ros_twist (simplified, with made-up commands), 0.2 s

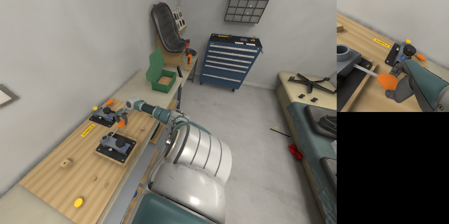R 577 -406 76, 1 24 -97, 100 -2 1, 40, tips 14 16 124, 24 71 126, 6 71 125, -10 43 56, -22 42 51. Base. Head -68 49. Camera 83 -81 750, 24 -61 -76, -93 -37 0

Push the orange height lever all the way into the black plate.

twist: {linear: {x: -0.002, y: 0.035, z: -0.003}, angular: {x: 0.00, y: 0.01, z: -0.04}}
gripper: {position: 0.025}
thumb: {thumb_x: 0.000, thumb_y: 0.000, thumb_z: 0.000}
index: {index_x: 0.000, index_y: 0.000, index_z: 0.000}
middle: {middle_x: 0.000, middle_y: 0.000, middle_z: 0.000}
ring: {ring_x: 0.000, ring_y: 0.000, ring_z: 0.000}
little: {little_x: 0.000, little_y: 0.000, little_z: 0.000}
cmd_vel: {linear: {x: 0.000, y: 0.000}, angular: {z: 0.00}}
head: {pan: 0.00, tilt: 0.00}
